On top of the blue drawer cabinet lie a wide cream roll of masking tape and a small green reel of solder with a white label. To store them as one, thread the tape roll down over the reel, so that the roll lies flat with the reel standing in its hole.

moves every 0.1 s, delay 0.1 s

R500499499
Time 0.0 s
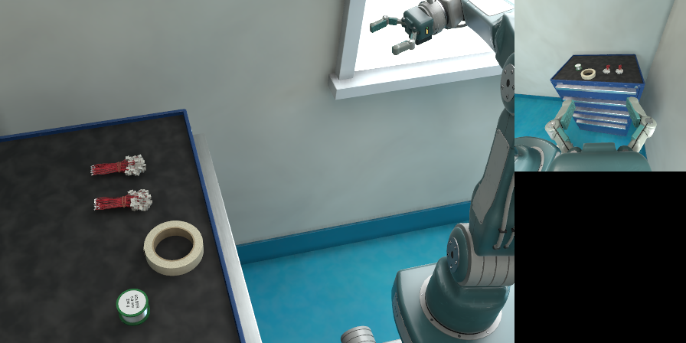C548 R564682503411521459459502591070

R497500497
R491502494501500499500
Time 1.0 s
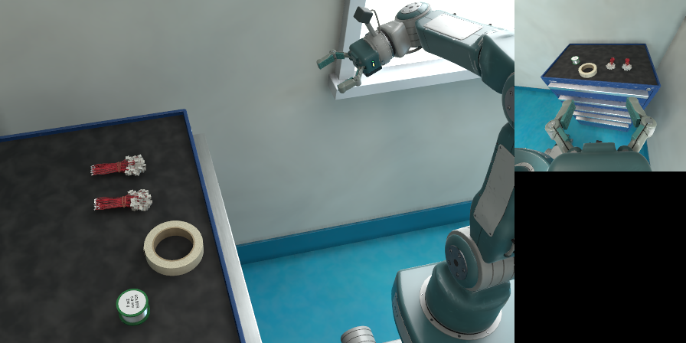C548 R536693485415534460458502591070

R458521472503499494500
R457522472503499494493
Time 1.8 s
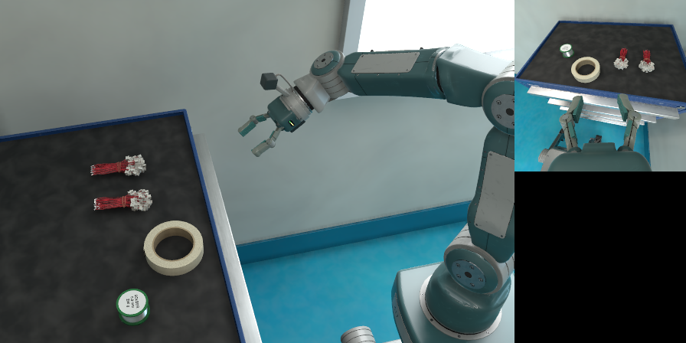C548 R499713462423552462456500590047

R459526475503500494500
R460526475503499494500
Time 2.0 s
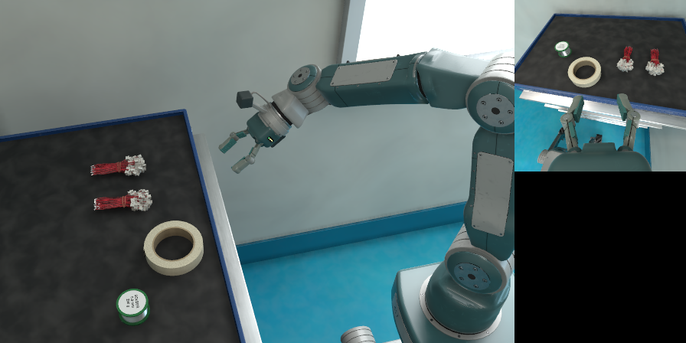C548 R490719456426556463456500590048

R461527476503499495500
R462527476503500495500
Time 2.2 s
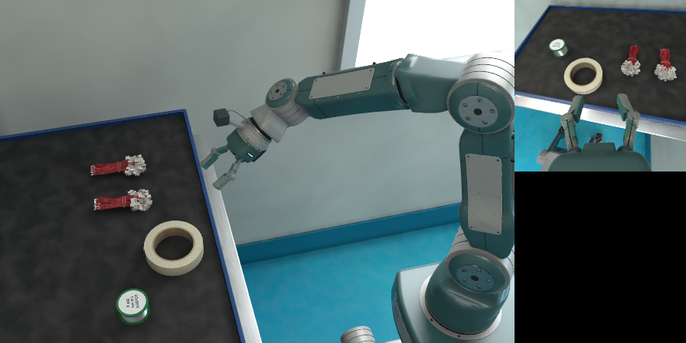C548 R482725451429560464455501589048

R466524480503500496500
R472520484502500498500
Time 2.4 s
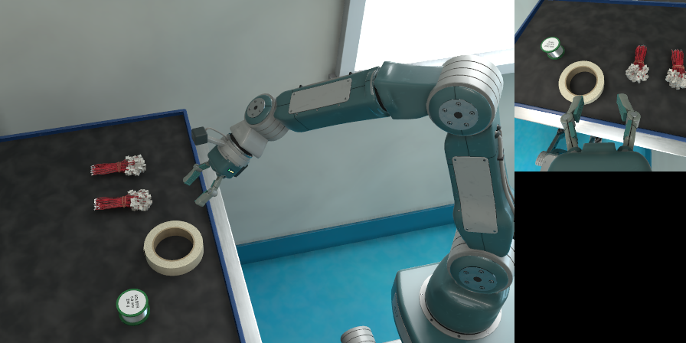C548 R473731446431564465455500589048

R481514489501500499500
R488509492
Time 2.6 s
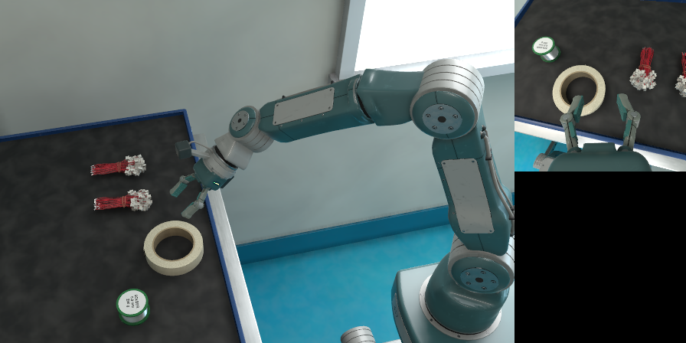C548 R468735443432565466455500589048

R494504496
hold
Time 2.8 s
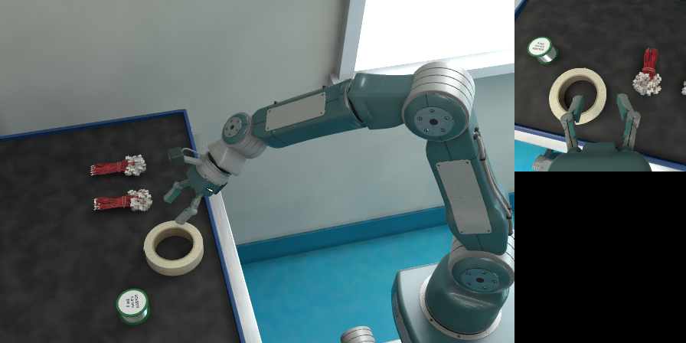C548 R466737442433565466455500589048

hold
hold
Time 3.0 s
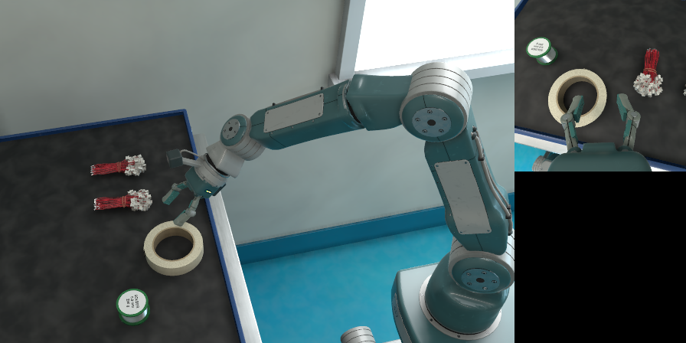C548 R465737441432565466455500589048

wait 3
R501497501
R502496501
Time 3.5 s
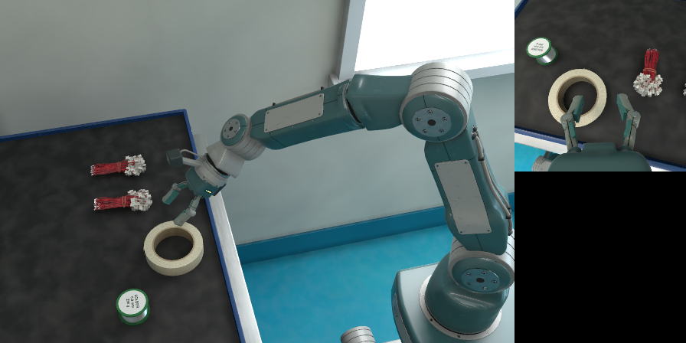C548 R465737441432565466455500589048

hold
hold
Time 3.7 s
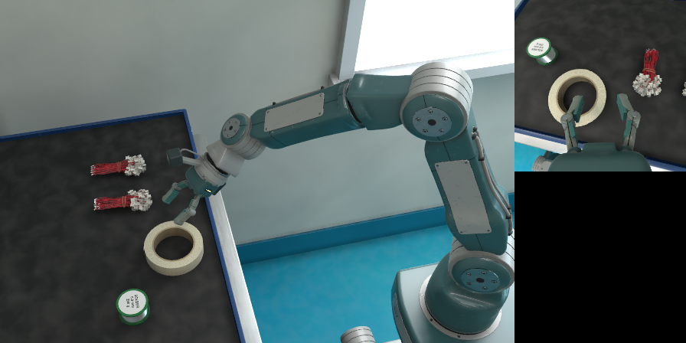C548 R465737442432565466455500589048

hold
R499503499
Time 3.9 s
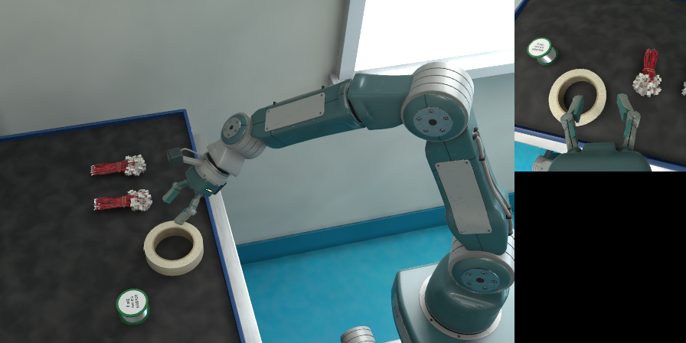C548 R465737442432565466455500589048

R496508497
R493513496
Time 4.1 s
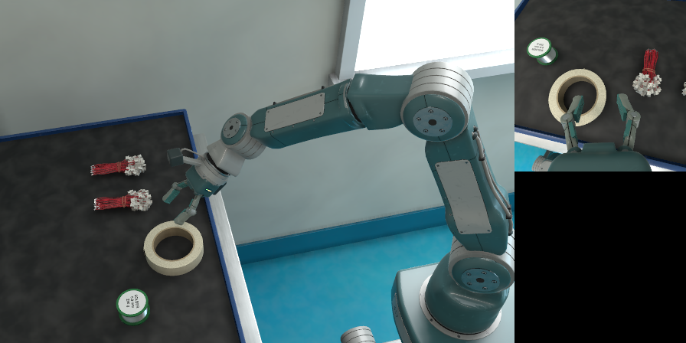C548 R465737442432565466455500589048

R492517496
R493517497
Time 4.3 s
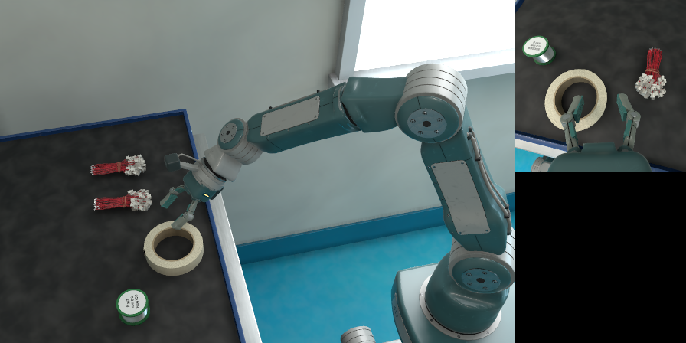C548 R463740441432565466455500589048

R495513497
R498508498
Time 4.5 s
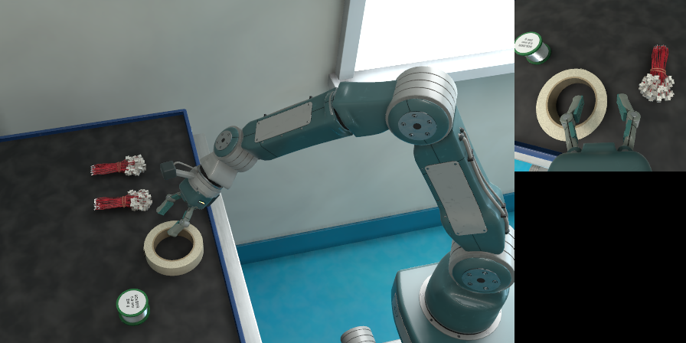C548 R461745440432565466455500589048

R500505499
hold
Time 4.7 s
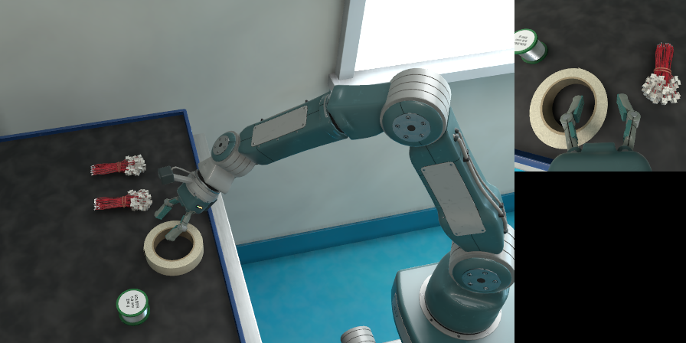C548 R461747439432565466455500589048

hold
hold
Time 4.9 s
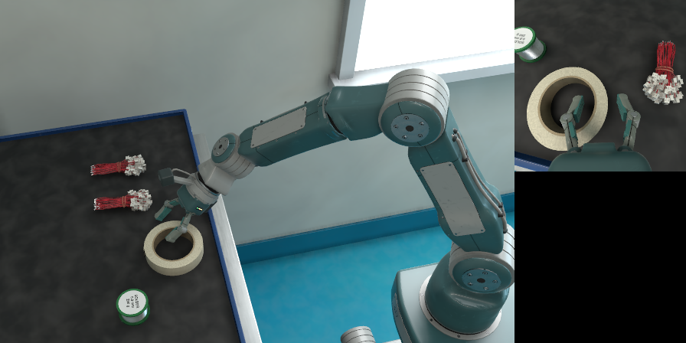C548 R461747439432565466455500589048

R501499500500500500460
R500499500500500500460
R500498500500500500460
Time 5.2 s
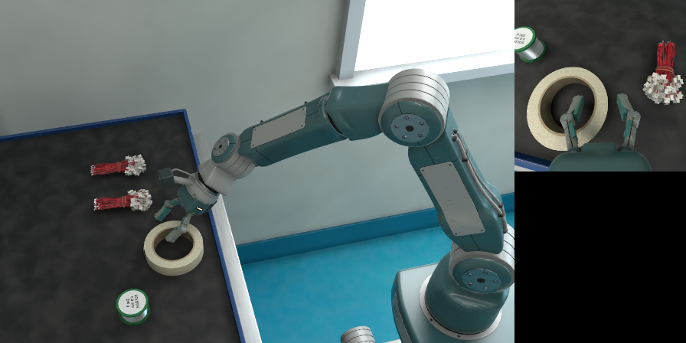C548 R461747439432565466455500589048

R501498500500500500460
hold
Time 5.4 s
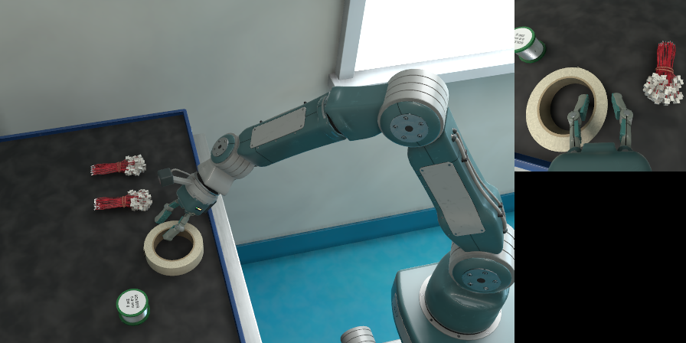C548 R460747439432565466455500589025

hold
hold
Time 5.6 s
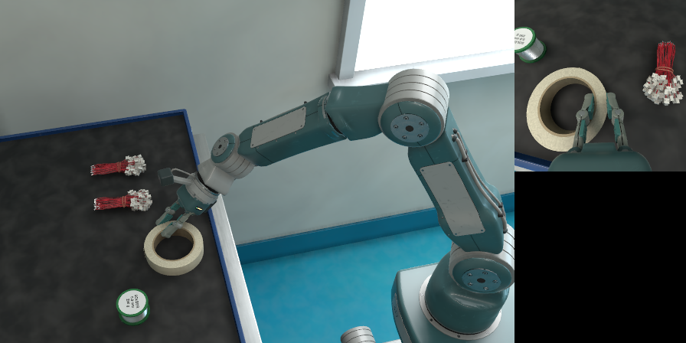C548 R460747439432565466455500589016

hold
R501493499
R500485498
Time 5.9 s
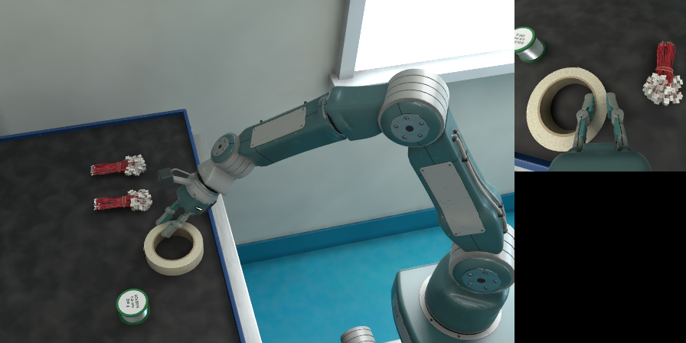C548 R460747439432565466455500589016

R495475490500499500500
R490470480500497500500
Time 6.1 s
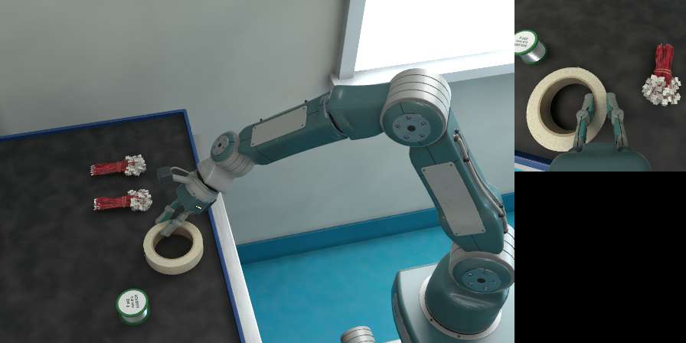C548 R460745439432565466455500589016

R483474467500495500500
R478482458499494501500
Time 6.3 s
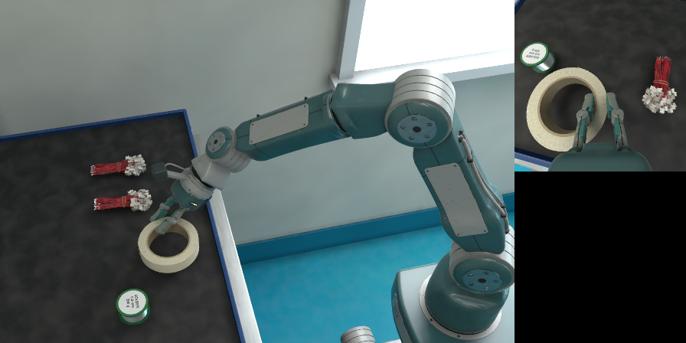C548 R458739435433566465453500588016

R476491454499494501500
R478497456500494500500
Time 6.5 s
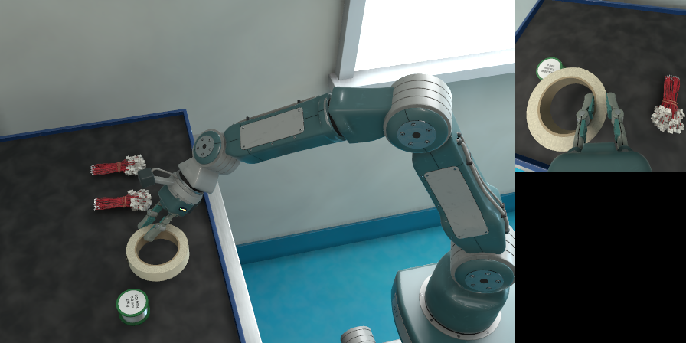C548 R453735426435565462449500586016

R481501462500495500500
R486503471499496501500
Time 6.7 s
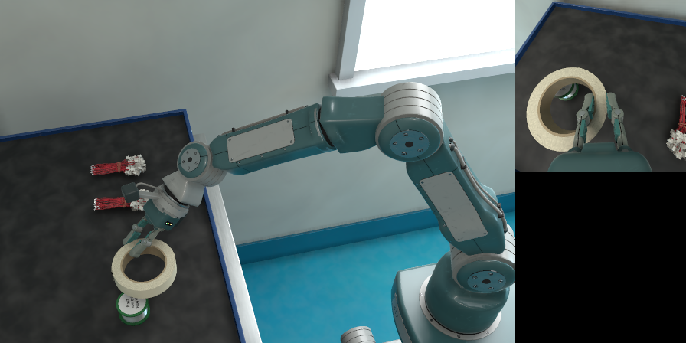C548 R448735416437566459446500584016

R491503481499497501500
R495502489
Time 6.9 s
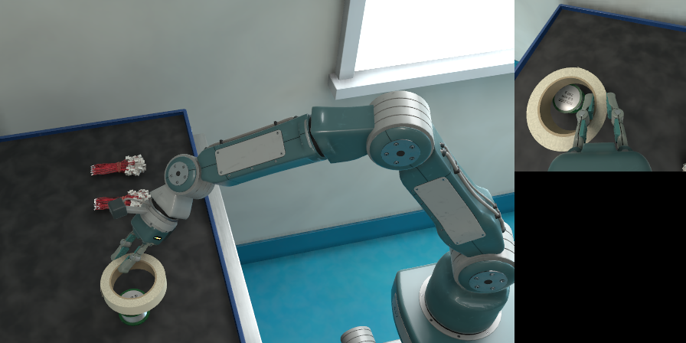C548 R445736410438565457443500582016

R498500495500500500500
hold
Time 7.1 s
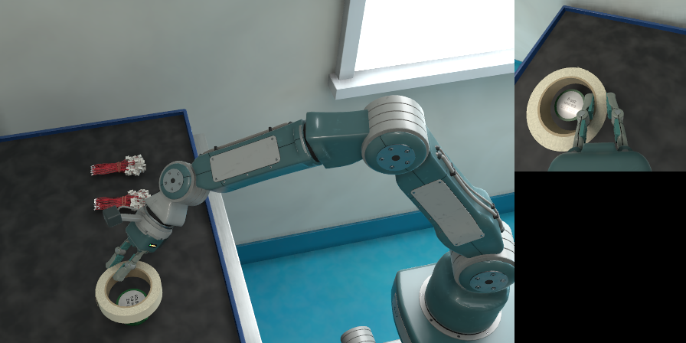C548 R443737407438565456442500581016

hold
hold
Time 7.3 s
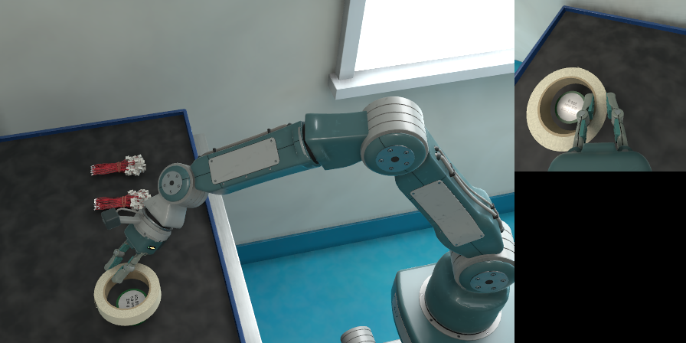C548 R443737406438565456442500582016

hold
R501499501
R501501500
R502503500
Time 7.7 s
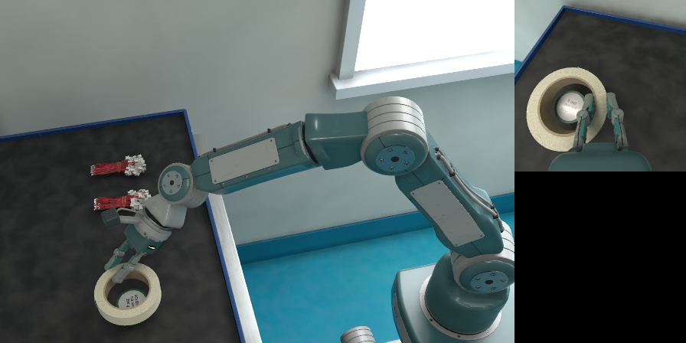C548 R443737406438565456442500582016

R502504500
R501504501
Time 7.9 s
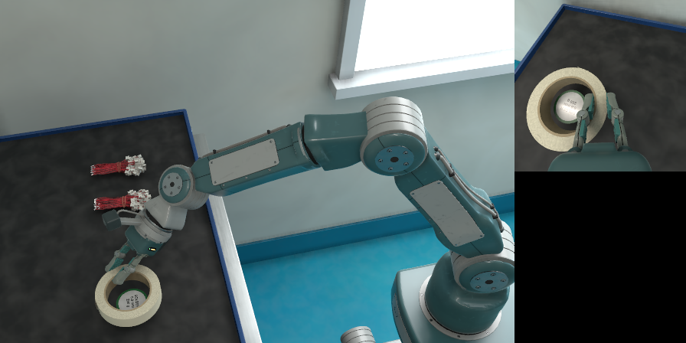C548 R443738406438565456442500582016

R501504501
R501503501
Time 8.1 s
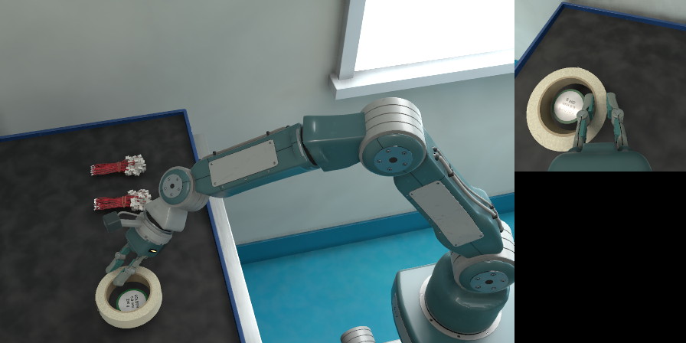C548 R443740406438565456442500582016

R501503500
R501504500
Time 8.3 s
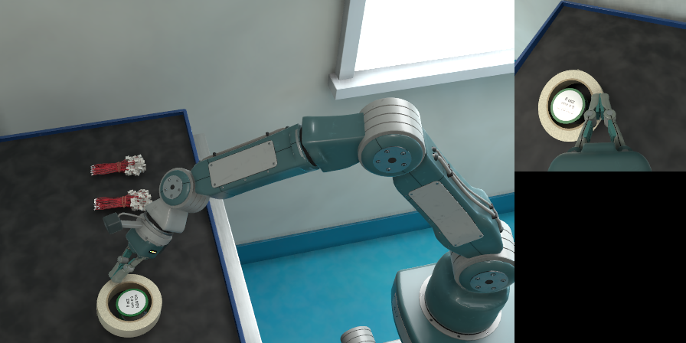C548 R443740406438565456442500582000

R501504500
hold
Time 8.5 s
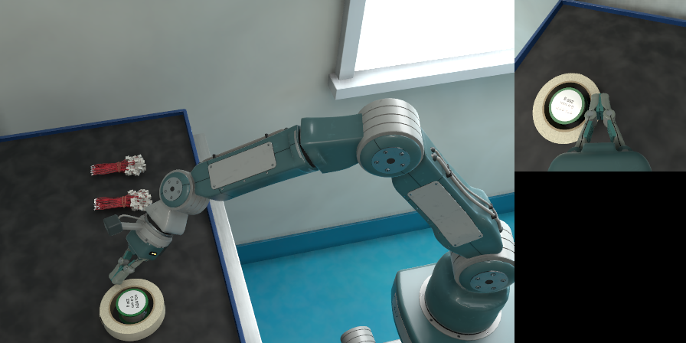C548 R443742406438565456442500582000

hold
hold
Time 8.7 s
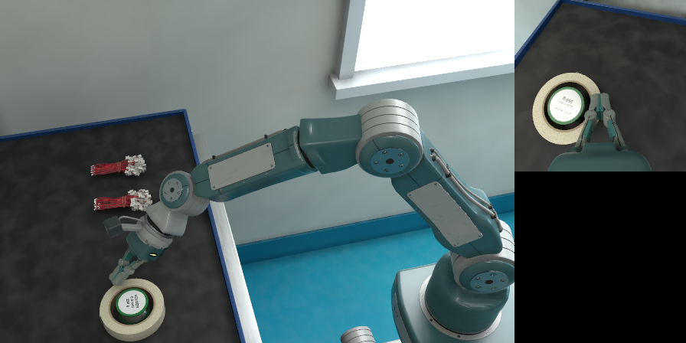C548 R443742406438565456442500582000

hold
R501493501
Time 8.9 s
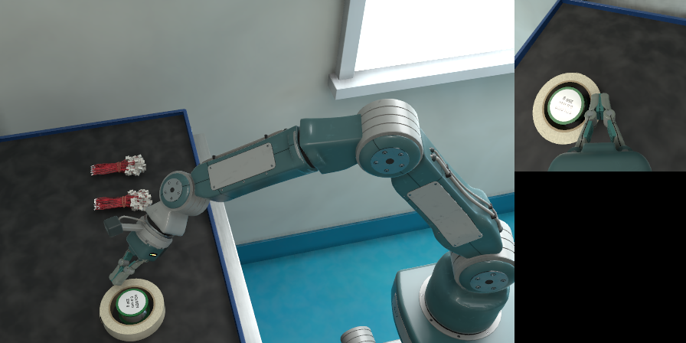C548 R443742406438565456442500582000

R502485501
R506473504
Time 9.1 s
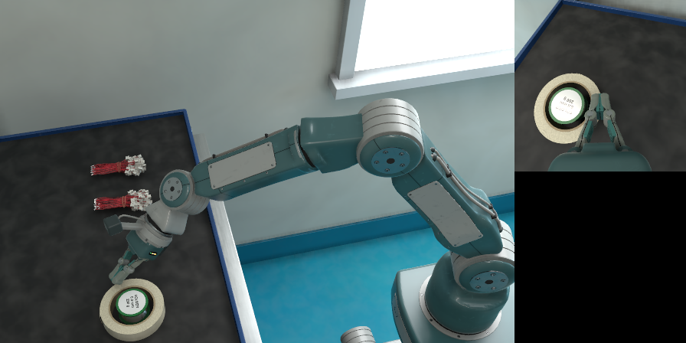C548 R443741407438565456442500582000

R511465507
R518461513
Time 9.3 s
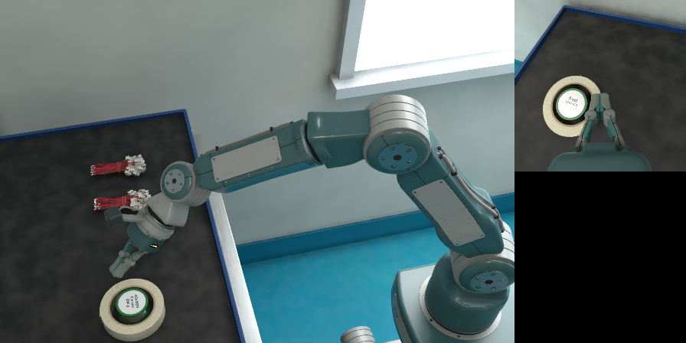C548 R445735407438565456442500582000

R523462517500500500540
R524469517500500500540
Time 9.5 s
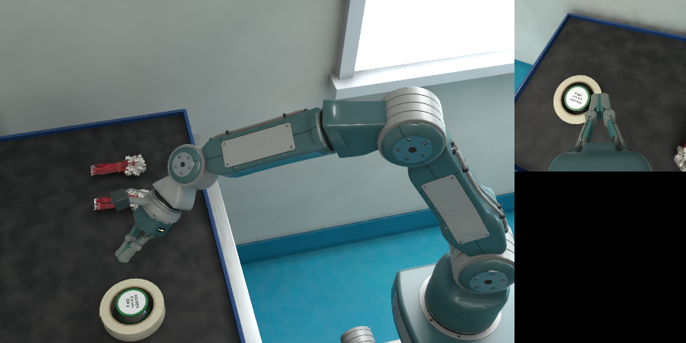C548 R449726410438565456442500582000

R521478515500500500540
R516486511500500500540
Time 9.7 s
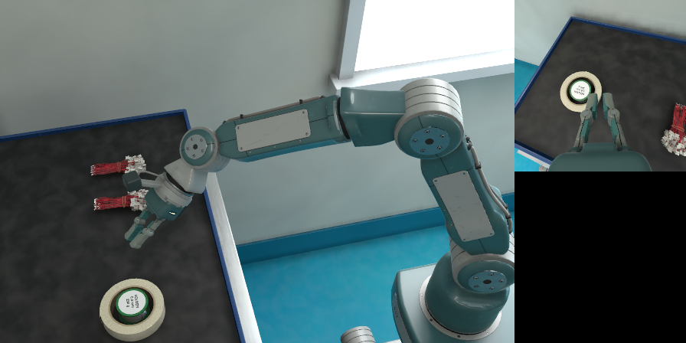C548 R454721414438565456442500582015

R511491507500500500540
R506495503500500500527
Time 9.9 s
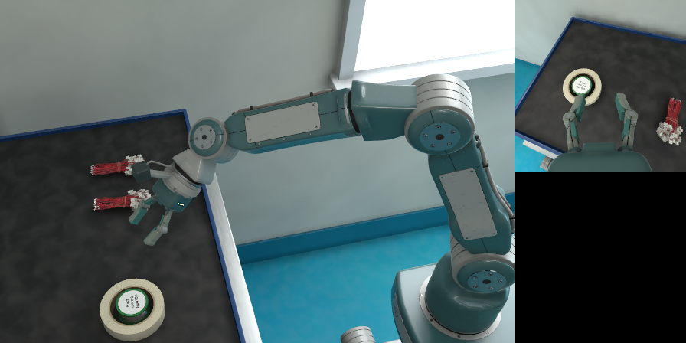C548 R457718416438565456442500582053

hold
hold
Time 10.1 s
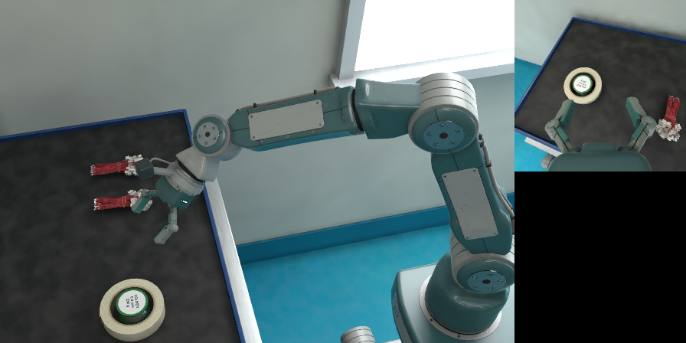C548 R457718416438565456442500582070

hold
hold
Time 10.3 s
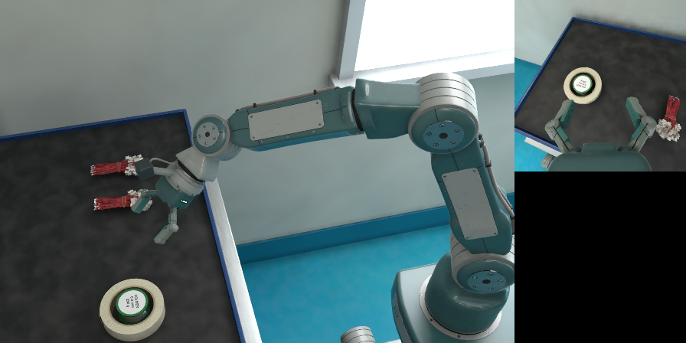C548 R457718416438565456442500582070

hold
hold
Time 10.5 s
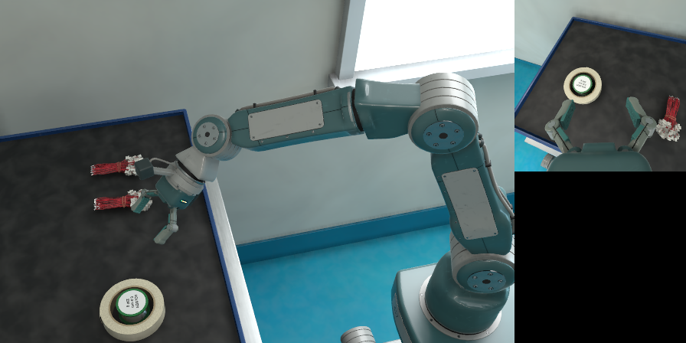C548 R457718416438565456442500582070

hold
hold
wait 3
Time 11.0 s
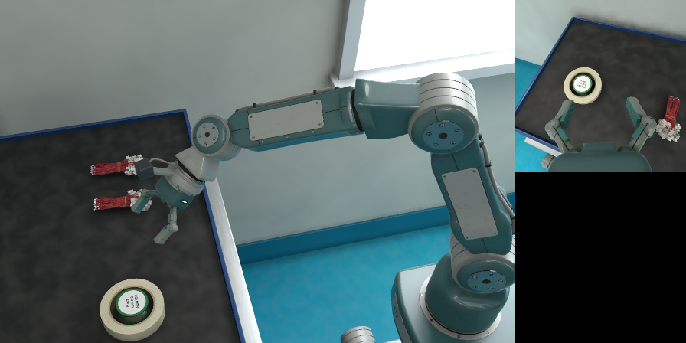C548 R457718416438565456442500582070

hold
hold
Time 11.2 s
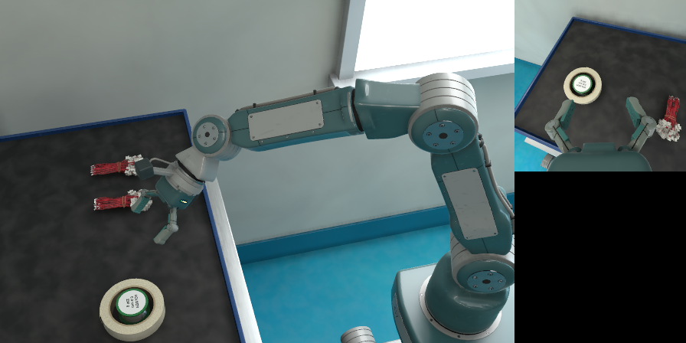C548 R457718416438565456442500582070

hold
hold
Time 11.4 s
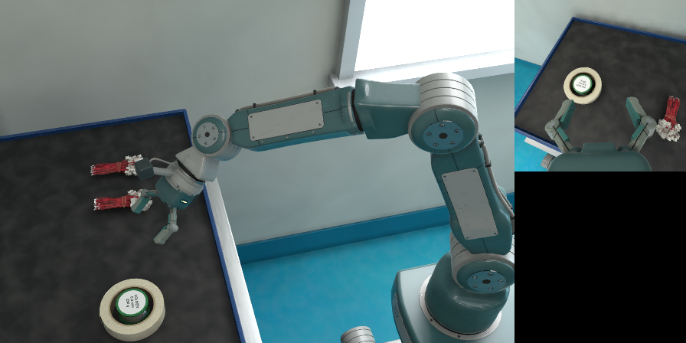C548 R457718416438565456442500582070

hold
hold
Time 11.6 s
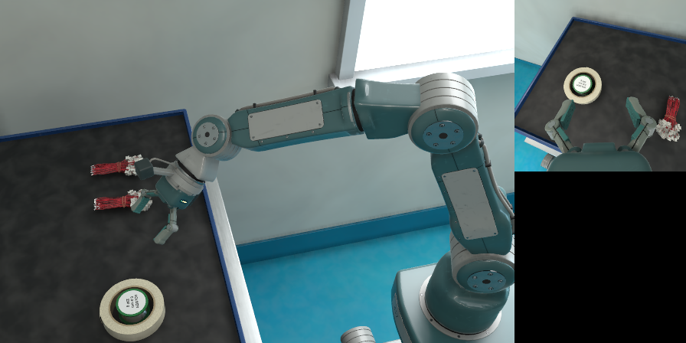C548 R457718416438565456442500582070

done
